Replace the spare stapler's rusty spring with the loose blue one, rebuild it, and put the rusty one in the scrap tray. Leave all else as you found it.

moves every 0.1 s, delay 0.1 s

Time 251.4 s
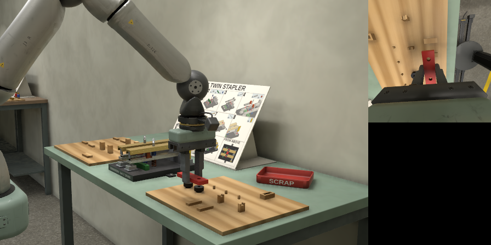C510 R508584505500600500418500443027e438467496

R508518480e513510488
R504519491
R501518497
R500514500
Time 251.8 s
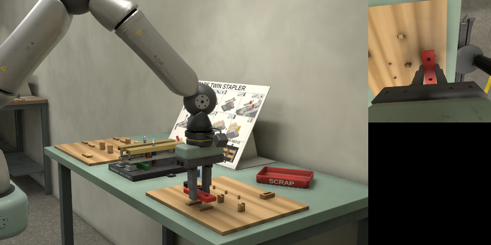C510 R511591498500600500418500443027e444472491

R500509500
R500504500
hold
hold
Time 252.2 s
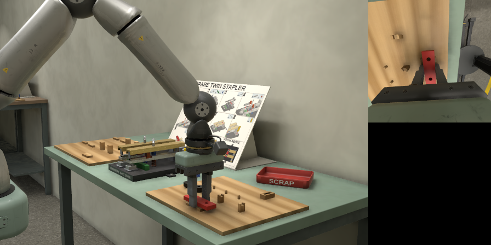C510 R511595498500600500418500443027e446474491

R500500501500500500513
hold
R500500500
hold
R500499500
R500493500
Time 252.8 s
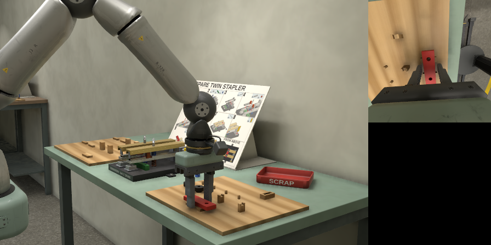C510 R511595498500600500418500443040e446474491

R500487501500500500497
R499480506
R499477513
R498480526
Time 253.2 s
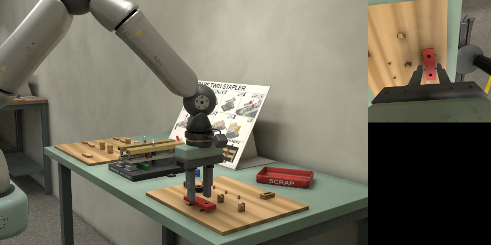C510 R511590499500600500418500443037e443471492

R497486538
R497490547
R497492550
R496493552
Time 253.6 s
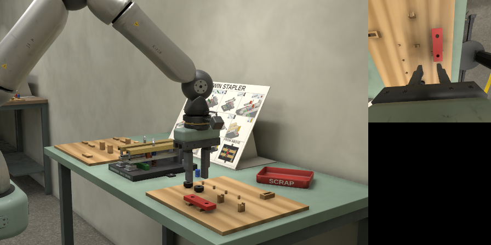C510 R510583514500600500418500443037e440469498

R496493552
R497493552
R497493552
R496493552e501506519
